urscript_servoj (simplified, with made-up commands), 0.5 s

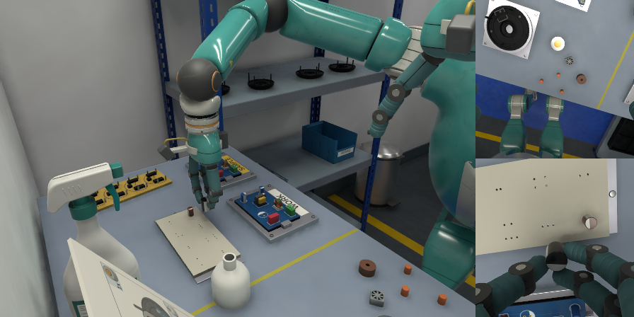R joints -38 117 53 98 -73 70 -49, 454 -457 64, 1 0 -100, -36 -93 0, 7, tips 0 -14 145, 12 16 147, -12 5 145. L joints 144 32 -75 82 -64 98 -5, 431 -85 282, 0 0 -100, 0 -100 0, 126, tips 0 75 145, 12 -74 147, -12 -74 147. Torso joints 356. Camera 828 -15 435, -65 -62 -44, -68 73 -3
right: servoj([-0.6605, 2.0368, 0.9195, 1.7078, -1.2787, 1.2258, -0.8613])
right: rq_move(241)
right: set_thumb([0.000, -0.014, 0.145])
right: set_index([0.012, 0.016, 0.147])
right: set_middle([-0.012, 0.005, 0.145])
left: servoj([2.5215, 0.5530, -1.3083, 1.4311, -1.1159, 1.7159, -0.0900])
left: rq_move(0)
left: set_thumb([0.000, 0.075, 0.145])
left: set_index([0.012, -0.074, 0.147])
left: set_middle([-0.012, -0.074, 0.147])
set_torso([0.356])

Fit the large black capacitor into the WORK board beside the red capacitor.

right: servoj([-0.5960, 1.9574, 0.9068, 1.9064, -1.3549, 1.2562, -1.4905])
right: rq_move(255)
right: set_thumb([0.000, -0.010, 0.144])
right: set_index([0.012, 0.011, 0.145])
